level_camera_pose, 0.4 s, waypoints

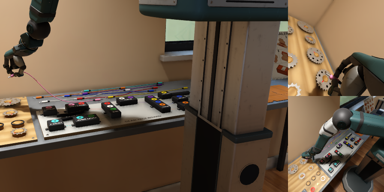R -485 279 1078, -12 99 10, -85 -15 50, 0, tips 18 36 106, 20 55 107, 6 45 63. Base. Camera 426, 1 31 95, 100 -2 0
R379570520488599510415485550000t500500500i500500500m500500500 B500500500

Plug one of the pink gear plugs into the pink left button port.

R390569518487589543403478515000t500503498i499496498m500500499
